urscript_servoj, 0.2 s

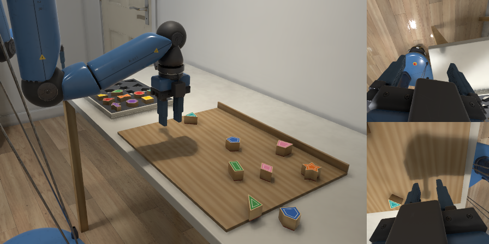R joints 17 -8 120 1 -113 80, 362 -300 75, 0 1 -100, -99 13 0, 37. L joints 40 2 109 0 -111 20, 355 447 68, 0 0 -100, 87 -50 0, 94. Torso joints 710. Base. Camera -227 -974 462, 63 66 -41, 73 -68 2
servoj([0.3018, -0.1344, 2.1018, 0.0140, -1.9694, 1.4035]) # right
rq_move(154) # right
servoj([0.7005, 0.0351, 1.9017, 0.0024, -1.9363, 0.3517]) # left
rq_move(0) # left
set_torso([0.710])
set_base([0.000, 0.000, 0.0000])

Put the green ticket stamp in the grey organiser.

servoj([0.5033, -0.0649, 2.0325, 0.0022, -1.9641, 1.3147]) # right
servoj([0.6993, 0.0346, 1.9025, 0.0012, -1.9365, 0.3525]) # left
set_base([0.000, 0.000, 0.0003])
